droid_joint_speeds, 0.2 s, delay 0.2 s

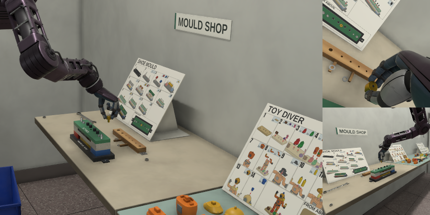R joints -21 48 -16 118 1 -63 69, 338 -303 131, 0 0 -100, 90 -44 0, 12, tips 13 28 104, 20 53 106, 5 52 105, -8 35 50, -18 34 46. Torso joints 853. Base. Camera -592 -1534 594, 67 69 -27, 72 -69 4

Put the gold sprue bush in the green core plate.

[-0.05, -0.17, -0.18, -0.21, -0.24, 0.28, -0.07, 1.00, 0.000, 0.000, 0.000, 0.000, 0.000, 0.000, 0.000, 0.000, 0.000, 0.000, 0.000, 0.000, 0.000, 0.000, 0.000, 0.001, 0.000, 0.000, 0.00]
